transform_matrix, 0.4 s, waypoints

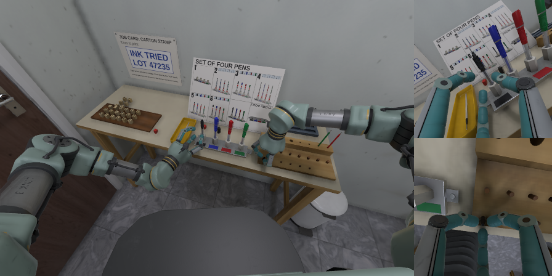R 481 -264 24, 0 1 -100, -64 -77 0, 18, tips 0 -17 133, 15 8 132, -15 8 133. L 575 21 83, 82 -57 0, -57 -82 0, 36, tips 0 26 147, 22 -13 147, -22 -13 147. Base. Camera 105 -5 594, 66 -3 -75, -5 -100 0
right matrix: 0.765 -0.644 0.001 0.481 -0.644 -0.765 0.005 -0.264 -0.003 -0.004 -1.000 0.024; gripper: 0.018; thumb: 0.000 -0.017 0.133; index: 0.015 0.008 0.132; middle: -0.015 0.008 0.133
left matrix: 0.001 -0.568 0.823 0.575 0.003 -0.823 -0.568 0.021 1.000 0.004 0.001 0.083; gripper: 0.036; thumb: 0.000 0.026 0.147; index: 0.022 -0.013 0.147; middle: -0.022 -0.013 0.147
base: 0.000 0.000 0.000

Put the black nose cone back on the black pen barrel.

right matrix: 0.765 -0.644 0.001 0.480 -0.644 -0.765 0.006 -0.264 -0.003 -0.005 -1.000 0.014
left matrix: 0.001 -0.568 0.823 0.575 0.005 -0.823 -0.568 0.021 1.000 0.005 0.002 0.083; thumb: 0.000 0.025 0.147
